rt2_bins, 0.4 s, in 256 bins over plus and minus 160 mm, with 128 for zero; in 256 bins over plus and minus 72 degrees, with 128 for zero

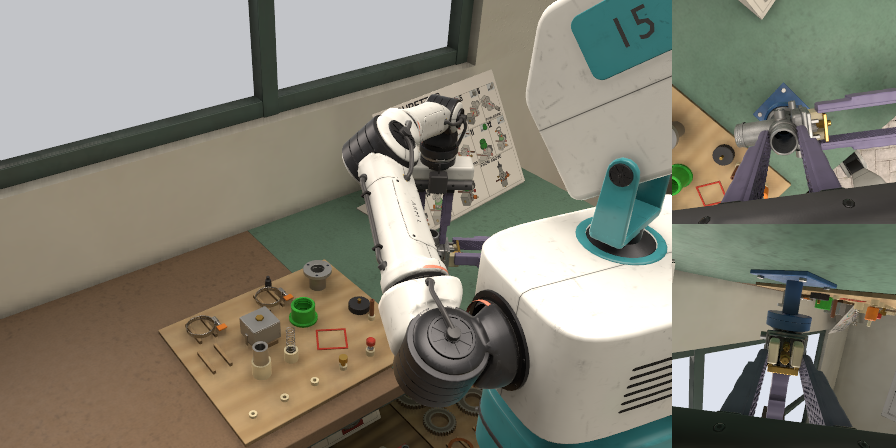R 520 -79 108, 40 91 0, -91 40 0, 41. L 544 -24 143, 0 0 -100, -39 -92 0, 34. Base. Camera -437 557 914, 78 -30 -55, -36 -93 1

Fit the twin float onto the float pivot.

0 130 135 128 128 128 128 185 128 128 128 128 128 128 207 128 128 128
